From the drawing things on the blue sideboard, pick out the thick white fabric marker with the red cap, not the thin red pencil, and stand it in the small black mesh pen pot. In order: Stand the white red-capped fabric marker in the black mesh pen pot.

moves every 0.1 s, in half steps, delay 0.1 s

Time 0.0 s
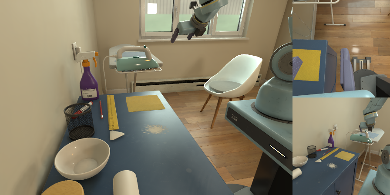C525 R547521454480568571592488537072e606428388

hold
R490502495
R475506487498500500500
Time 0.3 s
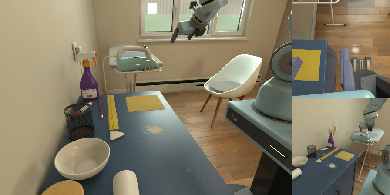C525 R546521454480568571592488537072e605428389

R450514475494502502500
R426522460490502503500
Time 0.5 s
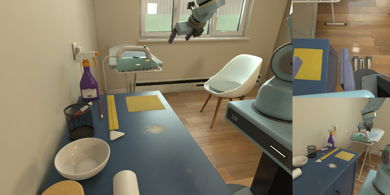C525 R541522451480569570592489537072e602428391

R407528447488502503500
R400530442486502505500
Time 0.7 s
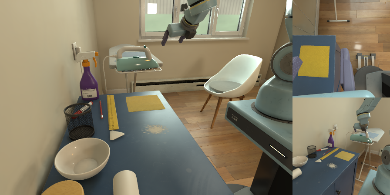C525 R531525446480572567593492536072e595429394

R398530440484504505500
R396532438482504503500
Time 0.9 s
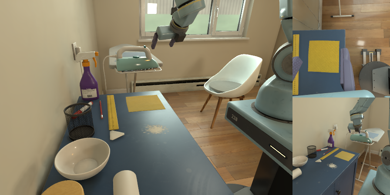C525 R520528440480575563593496535072e587432398

R396534438482504503500
R400536438482504503500e420538529
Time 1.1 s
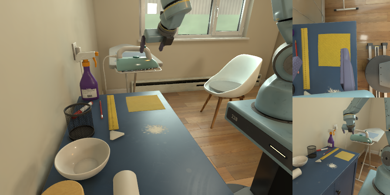C525 R509532433480579559594499534072e578435400

R400538438482504503500
R400540440480506503500
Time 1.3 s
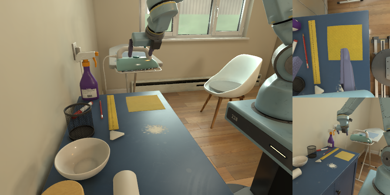C525 R498536427480582554595502532072e569440403

R400544440480506503500
R402548441480506501500
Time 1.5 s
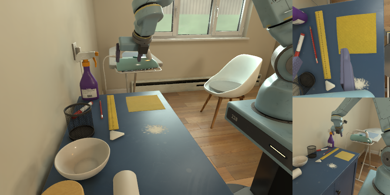C525 R487541420480585548595505530072e560446405

R405552445480506499500
R405556447480508499500e417576513
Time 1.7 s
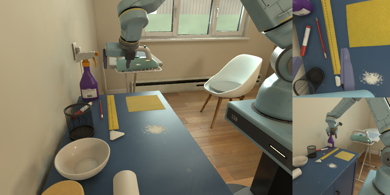C525 R476547414482589542596507527072e550453406

R407564453480508501500e418584511
R409572457480508499500e420592507
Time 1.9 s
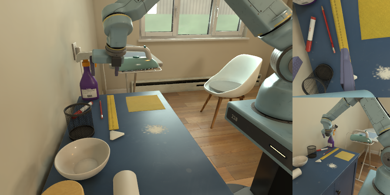C525 R466554409483592536597509523072e541462407

R418578467482508499500
R425588476482508497500
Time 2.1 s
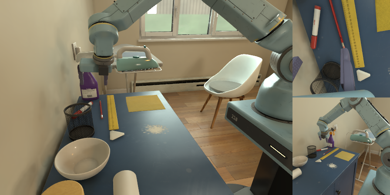C525 R457562405485594530598509519072e533473407

R441586489484506499500
R458580502488504499500
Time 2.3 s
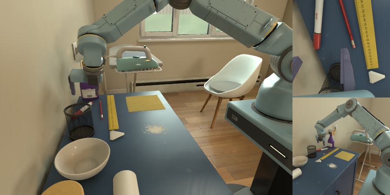C525 R450572404487596525598509516072e526484407

R475560509
R486542509496502500500
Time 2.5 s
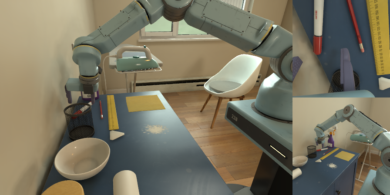C525 R447579404488597523598509515072e523490408

R494522506
hold
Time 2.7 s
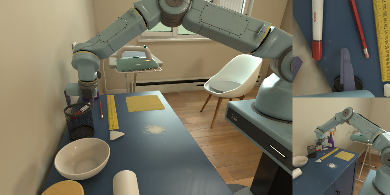C525 R446582405488597522599509514072e523493408

hold
hold
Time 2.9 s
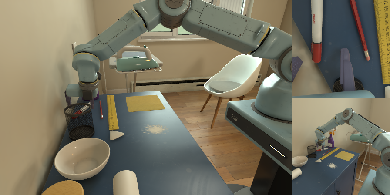C525 R446582405488597522599509514072e523493408

R500502500
R496514504500498500500
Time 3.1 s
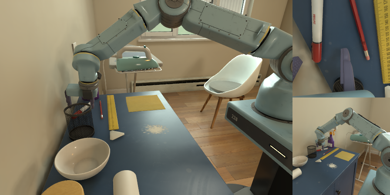C525 R446582405488597522599509514072e523493408

R492524508500494500500
R490528509500494502500
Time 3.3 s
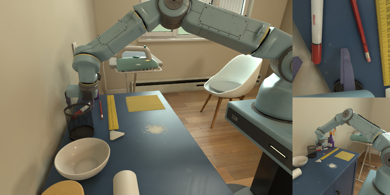C525 R445585406487597521598509516072e522495409

R492528504500494502495
R494518502
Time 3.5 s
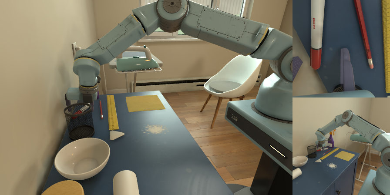C525 R444588407486597521598510519071e521497409

R496510502500498500460
R498504500500500500460
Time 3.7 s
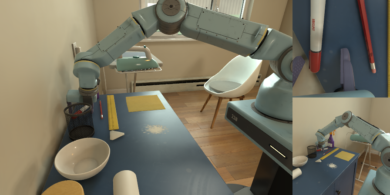C525 R444589407486597521598510519061e521498409

R500502500500500500460
R500500500500500500460
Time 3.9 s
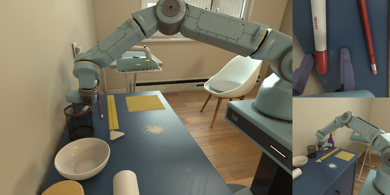C525 R444589407486597521598510519035e521498409

R500500500500500500465
hold
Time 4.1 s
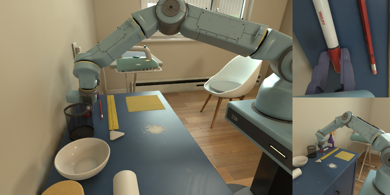C525 R444589407486597521598510519020e521498409

hold
R500500500
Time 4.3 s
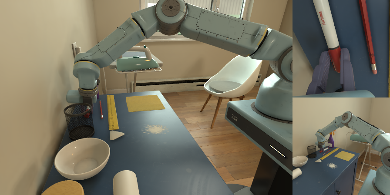C525 R444589407486597521598510519019e521498409

R500498500
R500488500
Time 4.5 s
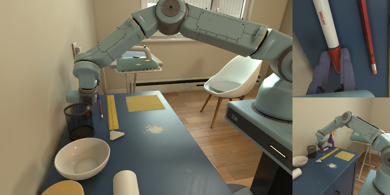C525 R444589407486597521598510519019e521498409

R500474500500502502500
R500450496500508508500e514464503
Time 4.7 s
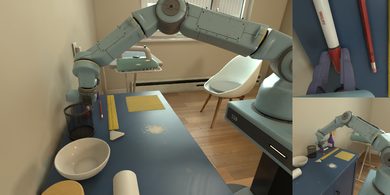C525 R444586407485597521598511519019e521497409

R497432490501516516500e520446497
R497414480499524526500e525428489
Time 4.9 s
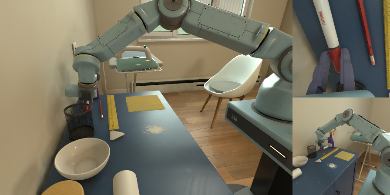C525 R444579406481596522598516513019e524491409

R494408472498528534500
R494408464490530539500
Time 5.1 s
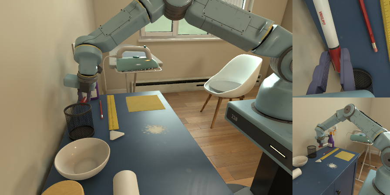C525 R443569403472593524596528503019e527482407

R492414460482532541500
R492424458474534542500
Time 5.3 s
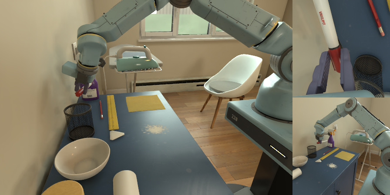C525 R442560399460589522590543490019e531474405

R493432456464534542500
R495442454454534539500
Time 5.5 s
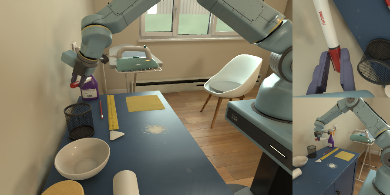C525 R441552394449584516580554473019e536467403

R493450456448534533500
R494460458445534527500e525466479
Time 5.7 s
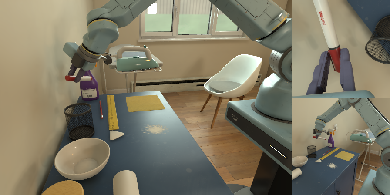C525 R441547389439579507568557453019e539463402

R496466462445532523500e520470467
R496470464447528521500e517474455
